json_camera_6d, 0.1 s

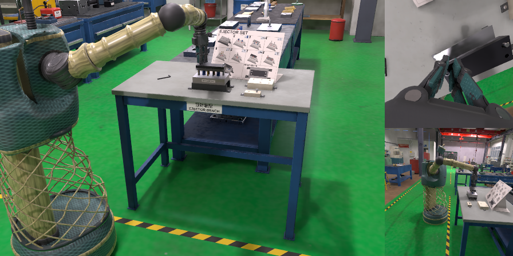R 55 -386 2115, 8 89 44, 46 36 -81, 12. Base. Camera 706, -3 -90 -42
{"arm": {"position": [0.055, -0.386, 2.115], "rotation": [0.883, -0.268, 0.386, 0.463, 0.363, -0.809], "gripper": 0.012}, "base": [0.000, 0.000, 0.000]}

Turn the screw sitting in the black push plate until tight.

{"arm": {"position": [0.053, -0.390, 2.120], "rotation": [0.598, -0.403, 0.693, 0.800, 0.234, -0.553], "gripper": 0.027}, "base": [0.000, 0.000, 0.000]}
